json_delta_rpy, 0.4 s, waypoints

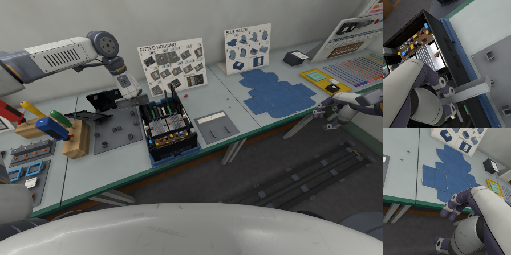R 390 -429 278, 1 -1 -100, 100 -9 1, 33, tips 15 23 124, 24 71 126, 7 71 125, -10 40 66, -21 39 59. L 572 269 212, 45 17 -88, 73 49 47, 3, tips 15 -33 125, 24 -50 125, 6 -53 125, -10 -43 56, -22 -42 51. Base. Head 0 54. Camera 122 0 612, 58 0 -81, 0 -100 0

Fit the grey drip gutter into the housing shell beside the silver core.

{"right": {"position": {"x": 0.1, "y": -0.5, "z": -0.3}, "rotation": {"roll": -0.1, "pitch": 0.2, "yaw": -0.1}, "thumb": {"thumb_x": 0.0, "thumb_y": 0.1, "thumb_z": 0.0}, "index": {"index_x": 0.0, "index_y": -0.1, "index_z": 0.0}, "middle": {"middle_x": 0.0, "middle_y": -0.1, "middle_z": 0.0}, "ring": {"ring_x": -0.1, "ring_y": -0.1, "ring_z": 0.0}, "little": {"little_x": 0.3, "little_y": 0.0, "little_z": 0.1}}, "left": {"position": {"x": 0.6, "y": -99.4, "z": -2.8}, "rotation": {"roll": -0.8, "pitch": -6.5, "yaw": 1.3}, "grip": 0.00, "thumb": {"thumb_x": 4.1, "thumb_y": -15.9, "thumb_z": -5.0}, "index": {"index_x": -1.4, "index_y": 2.9, "index_z": -1.9}, "middle": {"middle_x": -0.1, "middle_y": 1.4, "middle_z": -0.4}, "ring": {"ring_x": 0.6, "ring_y": 0.9, "ring_z": -0.3}, "little": {"little_x": 0.8, "little_y": 0.9, "little_z": 0.8}}, "base": {"forward": 0.1, "left": -0.3, "turn_left": 0.0}, "head": {"pan": 0.0, "tilt": -0.1}}
